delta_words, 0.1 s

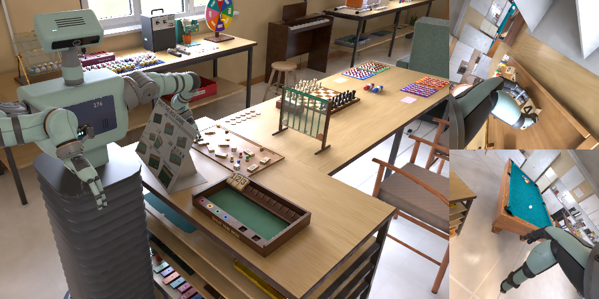R -331 592 782, 0 100 0, 69 0 -73, 81, tips 13 -10 103, 20 89 104, 5 90 105. L -147 943 1754, 13 98 12, -65 0 76, 32, tips 13 -17 104, 20 -62 105, 5 -62 105. Base. Camera 973, 1 50 87, 100 -1 0

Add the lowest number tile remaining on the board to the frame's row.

R right 0 tipaway 0t500500500i500500500m500500500 L right 1 down 7 tipaway 0 open 1t500501500i500500500m499500500 B500500500
